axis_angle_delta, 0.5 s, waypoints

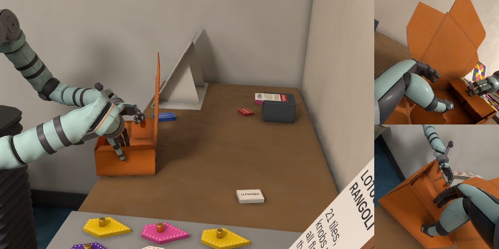R 579 -89 69, 21 25 -94, -20 96 21, 48, tips 13 10 104, 18 70 106, 4 69 106. L 533 99 79, 13 -98 -13, -99 -12 -11, 53, tips 13 -7 104, 18 -72 106, 3 -73 106. Base. Camera 877 -1057 556, -12 92 -38, 99 14 2

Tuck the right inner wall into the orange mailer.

right position: 0.1 -0.5 -2.6; rotation: -0.98 -0.18 0.01 8.0; gripper: 4.7; thumb: 0.0 0.0 0.0; index: 0.0 -0.1 -0.1; middle: 0.0 0.1 0.0
left position: 0.0 0.0 -0.2; rotation: -0.85 -0.44 0.28 0.2; gripper: 5.4; thumb: -0.4 0.2 0.0; index: 0.0 0.1 0.0; middle: 0.0 0.1 0.0
base: 0.0 0.0 0.0
